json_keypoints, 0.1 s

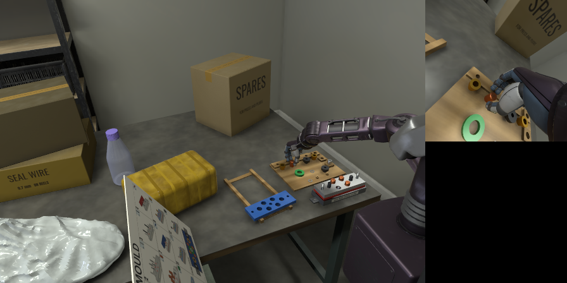R 652 -52 34, 0 0 -100, 99 15 0, 24, tips 13 21 104, 20 58 105, 5 58 105, -9 34 55, -18 33 50. Base. Camera -256 405 741, 84 -14 -52, -20 -98 -7
{"arm": {"points": [652.1, -52.5, 153.9, 630.2, -55.3, 33.9, 674.0, -48.9, 33.9], "thumb": [12.6, 20.9, 104.1], "index": [20.1, 57.9, 105.5], "middle": [5.3, 57.7, 105.4], "ring": [-8.6, 33.6, 55.3], "little": [-18.3, 32.6, 49.8]}, "base": [0.0, 0.0, 0.000]}

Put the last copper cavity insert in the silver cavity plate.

{"arm": {"points": [652.0, -52.3, 154.0, 634.8, -54.5, 34.0, 669.1, -49.4, 34.0], "thumb": [12.6, 24.9, 104.1], "index": [20.1, 52.0, 105.5], "middle": [5.3, 52.8, 105.4], "ring": [-8.7, 33.6, 55.3], "little": [-18.0, 32.6, 49.8]}, "base": [0.1, 0.0, 0.000]}
